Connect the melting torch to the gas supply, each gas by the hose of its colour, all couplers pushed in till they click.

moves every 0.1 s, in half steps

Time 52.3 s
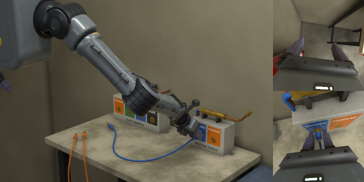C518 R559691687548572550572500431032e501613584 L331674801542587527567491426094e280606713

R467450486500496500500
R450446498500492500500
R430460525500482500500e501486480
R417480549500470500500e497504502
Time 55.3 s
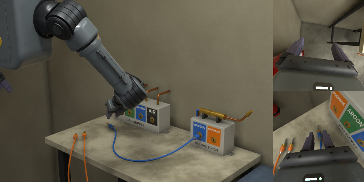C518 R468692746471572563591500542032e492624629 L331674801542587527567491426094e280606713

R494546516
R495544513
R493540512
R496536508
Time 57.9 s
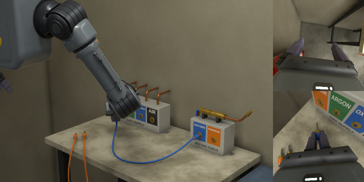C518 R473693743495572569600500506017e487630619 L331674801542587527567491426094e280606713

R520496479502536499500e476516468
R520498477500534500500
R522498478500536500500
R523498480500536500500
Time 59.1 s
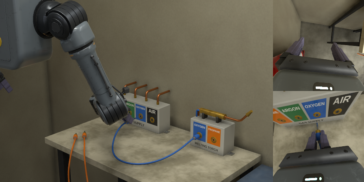C518 R489693736546572552575501433017e476635621 L331674801542587527567491426094e280606713

hold
R501500502500502500500
hold
hold
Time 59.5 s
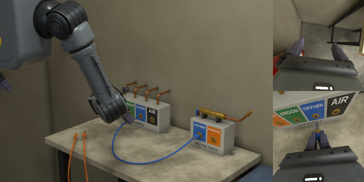C518 R490693736548572550572500431017e475635623 L331674801542587527567491426094e280606713

hold
R509498510
R518498519500502500500
R520496523
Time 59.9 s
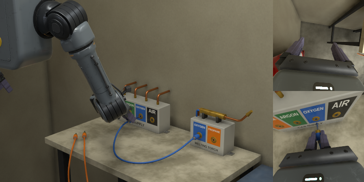C518 R492693739549572550571500430017e475635625 L331674801542587527567491426094e280606713

R518498519
R518500519
R521498520
R523496523504500499500
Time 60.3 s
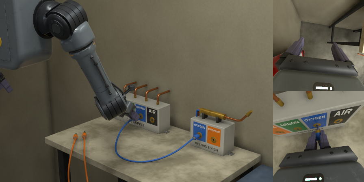C518 R496693743548572550572500430017e475634628 L331674801542587527567491426094e280606713

R526494524506500498500
R532490529507502496500
R536486531507502496500
R543486539
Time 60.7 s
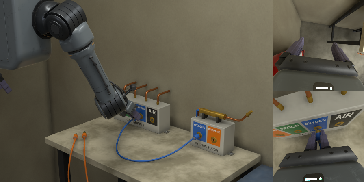C518 R498693745548572550572501430017e475633631 L330675800541587526567491426094e280606713

R548484542508502494500
R538484532
hold
hold
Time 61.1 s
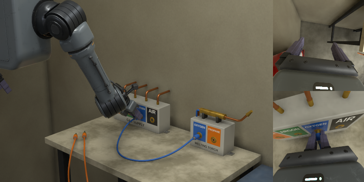C518 R499693746548572550572501430017e475633632 L330675800541587526567491426094e280606713

hold
hold
R525490519507502496500e494500506
R511494509503502498500
R504498502499502498500
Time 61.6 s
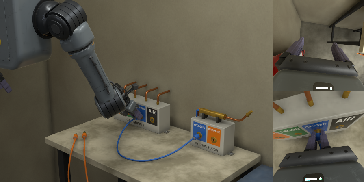C518 R499693746548572550572501430017e474633632 L331674801542587527567491426094e280606713

R498500497499500498500
R498502497500500500500
hold
hold
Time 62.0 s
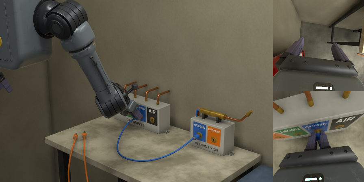C518 R499693746548572550572500430017e474633631 L331674801542587527567491426094e280606713

hold
R497502495498500501515
hold
hold
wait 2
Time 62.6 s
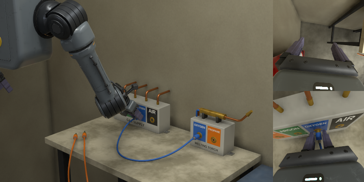C518 R499693746548573549572500430032e474633631 L331674801542587527567491426094e280606713

hold
hold
hold
hold
R494484494
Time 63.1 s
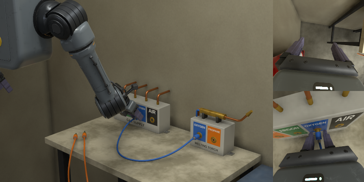C518 R499693745548573549572500430032e474634631 L331674801542587527567491426094e280606713

R484468487
R469454475
R456446467499498498500
R442456467500486500500e516502460
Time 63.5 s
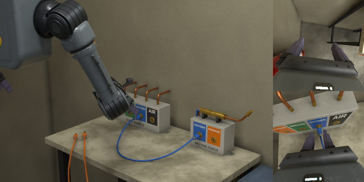C518 R492683740548573549572500431032e478633626 L331674801542587527567491426094e280606713

R432474471502472499500e509506448
R425490471500466500500e503504447
R423496472500466500500e501502451
R422500473500466500500
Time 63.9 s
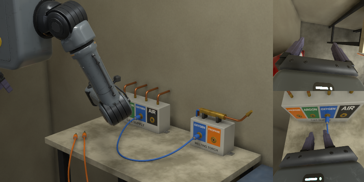C518 R476680734535572560586500450032e479634615 L331674801542587527567491426094e280606713

R422502473500466500500
R423506472500466500500
R423510472500466500500
R422516471501464502500e498498468
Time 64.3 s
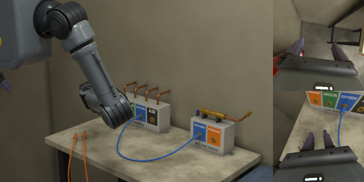C518 R461681728521572566596499471032e480634607 L331674801542587527567491426094e280606713

R423518472501466502500e495500472
R429524473500468500500
R436526476500470500500
R449522481501476502500
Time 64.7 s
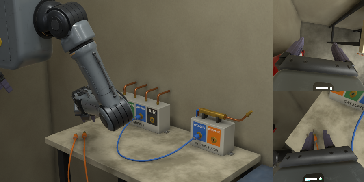C518 R443686722501572569600500498032e480633602 L331674801542587527567491426094e280606713

R465516487501482502500
R484510494
hold
hold
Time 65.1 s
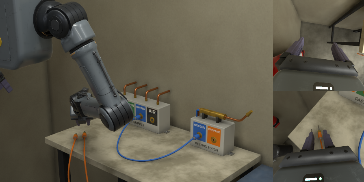C518 R438688720495572569600500506032e480633602 L331674801542587527567491426094e280606713

hold
hold
R499514506
R498530511
R498542516
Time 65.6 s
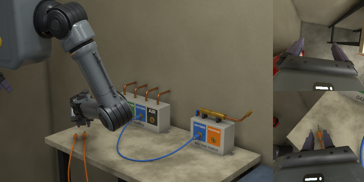C518 R438692721495572569600500506032e479634603 L331674801542587527567491426094e280606713

R498548516500498500500
R499546513
R501540512
R500534510e482508512
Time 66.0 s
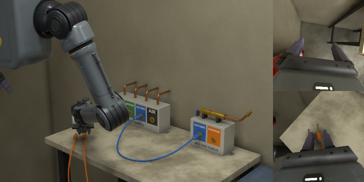C518 R438702724495572569600500507032e477635607 L331674801542587527567491426094e280606713

R498530508
R499518503
hold
hold
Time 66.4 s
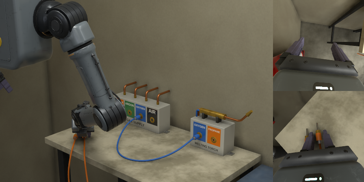C518 R438705725495572570600500507032e474636609 L331674801542587527567491426094e280606713

R501504502499500498468
hold
hold
hold
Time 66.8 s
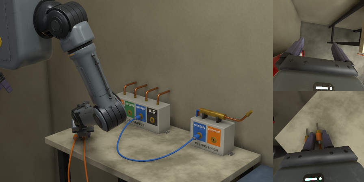C518 R437705725495572569600500508022e474636609 L331674801542587527567491426094e280606713

R503504501500502500500
hold
hold
hold
R503482501
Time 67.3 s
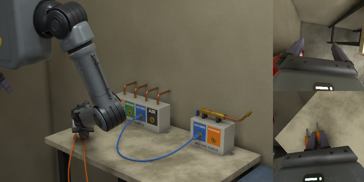C518 R438705725495572569600500507017e474636609 L331674801542587527567491426094e280606713

R506460498
R522436490500504500500
R541424479500508500500
R564434466500512500500
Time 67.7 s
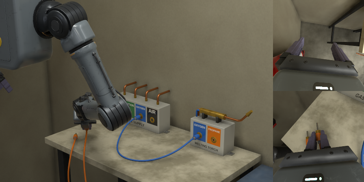C518 R443693723498572569600500504017e480633604 L331674801542587527567491426094e280606713

R580450458500516500500e537472444
R590468451500518500500e536468439
R593482449500518500500e538464443
R598490448500518500500e538460445
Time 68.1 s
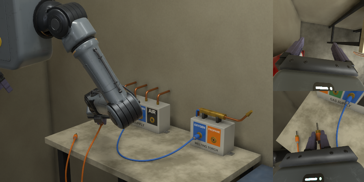C518 R462685712506572569600500491017e489626591 L331674801542587527567491426094e280606713

R598496448500518500500
R598500448500518500500
R598502448500518500500
R598500448500518500500
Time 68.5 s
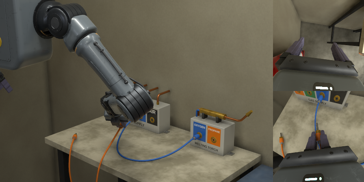C518 R484684701516572568597501477017e497616580 L331674801542587527567491426094e280606713

R598500448499520498500
R597500447499518498500
R597500447500518500500
R600500447500518500500
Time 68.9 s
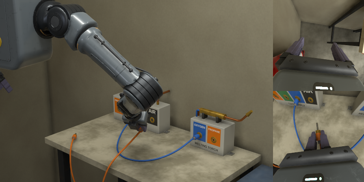C518 R506684689525572564593500463017e503604573 L331674801542587527567491426094e280606713

R598500448500518500500
R597500447500518500500
R598502446499520498500
R597504447499520498500
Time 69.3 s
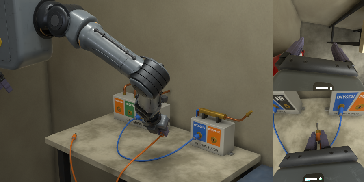C518 R525684678533572561588500452017e508593569 L331674801542587527567491426094e280606713

R595508448500518500500
R595514448500518500500
R595522451500518500500
R588530462500516500500
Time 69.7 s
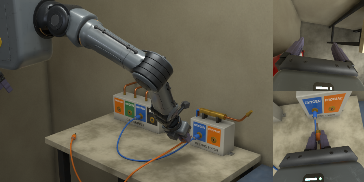C518 R549688665542572555579500439017e510589568 L331674801542587527567491426094e280606713

R578532479500516500500
R559524501499514498500
R541512518499510498500
R523506516
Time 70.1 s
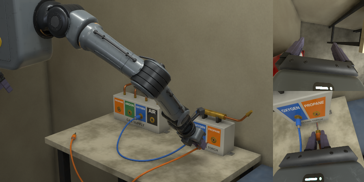C518 R563693665548572550572500431017e508596572 L331674801542587527567491426094e280606713

hold
hold
hold
hold
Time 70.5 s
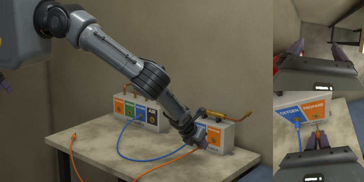C518 R564693665548572550572500431017e508597573 L331674801542587527567491426094e280606713

hold
hold
hold
hold
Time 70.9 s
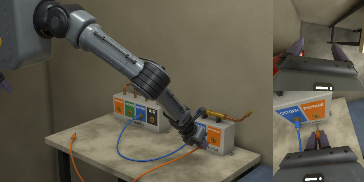C518 R564693665548572550572500431017e508597573 L331674801542587527567491426094e280606713

R511496509
R520494518
R523494523
R519498521500502500500
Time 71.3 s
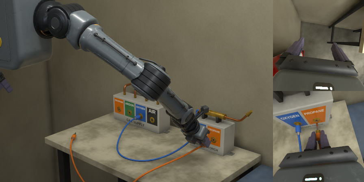C518 R567692669548572550572500431017e508599576 L331674801542587527567491426094e280606713

R521500520
R522498522502500499500
R526492524505500497500
R527488525505502497500
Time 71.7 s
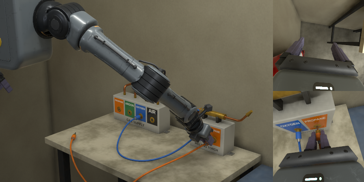C518 R571692672548572550572500431017e509602580 L331674801542587527567491426094e280606713

R533484531507502496500
R537480533508502494500
R546476539509502492500
R549474544
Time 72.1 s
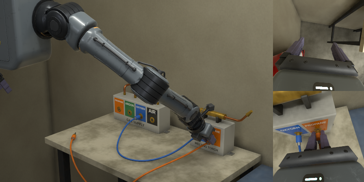C518 R573692675548571551572501430017e509603583 L330675800541587526567491426094e280606713

R542474537
hold
hold
hold
hold
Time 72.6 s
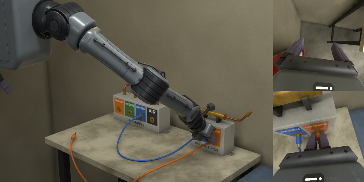C518 R574693675548572550572500431017e509604584 L330675800541587526567491426094e280606713

R527482523507502496500e493510504
R514490510503502498500
R505496504502500499500
R499500498498500501500
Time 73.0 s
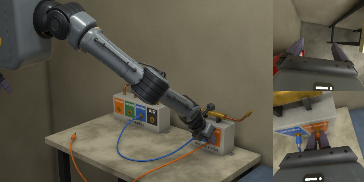C518 R574693675548572550572500431017e508604583 L331674801542587527567491426094e280606713

R499500498
R497502499
hold
hold
R498502497500500500515
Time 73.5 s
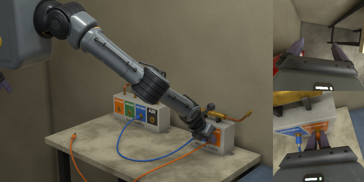C518 R574693675548572550572500431017e508604583 L331674801542587527567491426094e280606713

hold
hold
hold
hold
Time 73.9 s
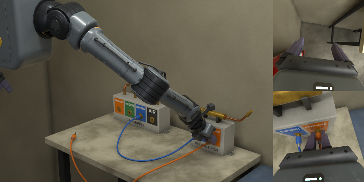C518 R573693675548572550572500431029e508604582 L331674801542587527567491426094e280606713

hold
hold
hold
hold
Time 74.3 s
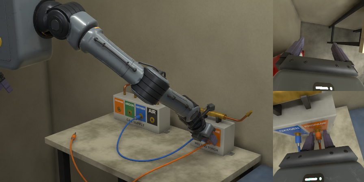C518 R573693675548572550572500431032e508604582 L331674801542587527567491426094e280606713

R493482493
R481464486
R465452480
R445446486500498500500
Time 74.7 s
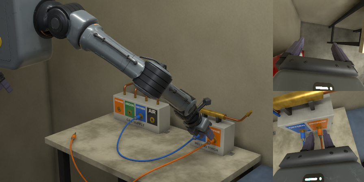C518 R567684672548572550572500431032e510597576 L331674801542587527567491426094e280606713

R423460504500492500500
R407480519500488500500
R399492529500486500500
R399498532500484500500
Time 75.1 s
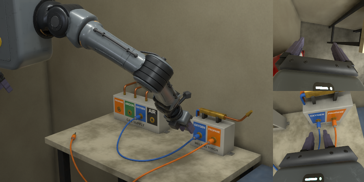C518 R547680676544572554578500438032e510591571 L331674801542587527567491426094e280606713

R400500534500484500500
R400500534500486500500
R398502535500486500500
R400502534501484502500
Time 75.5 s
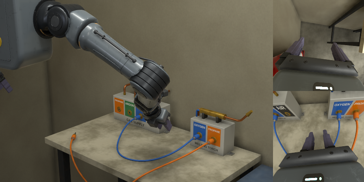C518 R524680684537572558585500447032e508596572 L331674801542587527567491426094e280606713

R400500534501484502500
R400500534500486500500
R398500535500486500500
R398500535500484500500
